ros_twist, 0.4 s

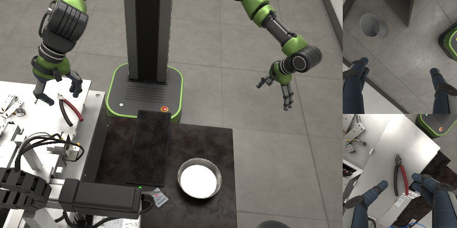R 781 -132 1067, -2 1 -100, -65 76 2, 50, tips 0 -34 145, 12 33 147, -12 33 147. L 486 576 841, 8 7 -99, -75 -65 -11, 126, tips 0 75 145, 12 -74 147, -12 -74 147. Camera 1324 181 1740, -61 0 -79, -8 99 6

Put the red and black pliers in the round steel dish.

right_twist: {linear: {x: 0.000, y: -0.001, z: -0.025}, angular: {x: 0.00, y: 0.00, z: 0.00}}
right_gripper: {position: 0.051}
right_thumb: {thumb_x: 0.000, thumb_y: 0.000, thumb_z: 0.000}
right_index: {index_x: 0.000, index_y: 0.000, index_z: 0.000}
right_middle: {middle_x: 0.000, middle_y: 0.000, middle_z: 0.000}
left_twist: {linear: {x: 0.001, y: 0.000, z: -0.001}, angular: {x: 0.00, y: 0.00, z: 0.00}}
left_gripper: {position: 0.126}
left_thumb: {thumb_x: 0.000, thumb_y: 0.000, thumb_z: 0.000}
left_index: {index_x: 0.000, index_y: 0.000, index_z: 0.000}
left_middle: {middle_x: 0.000, middle_y: 0.000, middle_z: 0.000}
